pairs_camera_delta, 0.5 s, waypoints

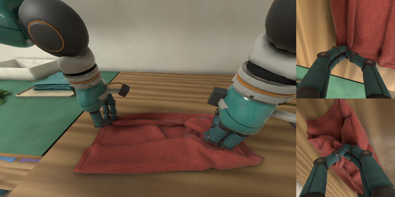R 159 89 241, 7 70 71, -46 66 -60, 0, tips 0 -10 145, 12 1 146, -12 1 147. L -124 64 312, 1 69 72, -1 72 -69, 0, tips 0 7 145, 12 -5 147, -12 -5 147. Base. Head -6 34. Camera 256, 0 -82 -57

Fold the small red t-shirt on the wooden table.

R: position x=-3 y=+9 z=-4 grip=+30 thumb thumb_x=+0 thumb_y=-14 thumb_z=+1 index index_x=+0 index_y=+22 index_z=+1 middle middle_x=+0 middle_y=+21 middle_z=+0 | L: position x=+0 y=+6 z=-3 grip=+27 thumb thumb_x=+0 thumb_y=+16 thumb_z=+0 index index_x=+0 index_y=-16 index_z=+0 middle middle_x=+0 middle_y=-16 middle_z=+0 | base forward=+0 left=+0 turn_left=+0.0
